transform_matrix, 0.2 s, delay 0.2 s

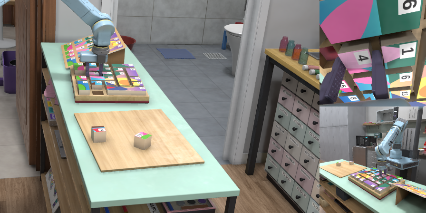R 560 335 47, -1 2 -100, 98 19 -1, 40. Base. Camera 678 -1659 763, 6 92 -39, 99 -3 10
matrix: -0.188 0.982 -0.011 0.560 0.982 0.188 0.022 0.335 0.024 -0.007 -1.000 0.047; gripper: 0.040
base: 0.000 0.000 0.000

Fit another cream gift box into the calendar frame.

matrix: -0.188 0.982 -0.012 0.560 0.982 0.188 0.022 0.335 0.024 -0.007 -1.000 0.049; gripper: 0.048
